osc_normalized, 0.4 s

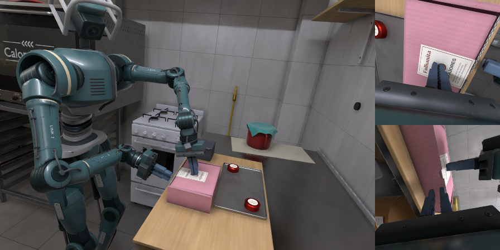R 442 -66 66, 97 -3 -25, 25 -1 97, 12. L 543 -35 92, 27 -1 -96, -96 2 -27, 3. Base. Camera 672 -794 529, -22 93 -31, 96 26 10

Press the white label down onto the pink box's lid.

[0.000, 0.000, 0.000, 0.000, 0.000, 0.000, 0.78, 0.171, 0.000, 0.051, 0.000, 0.000, 0.000, 0.88, 0.000, 0.000, 0.000]
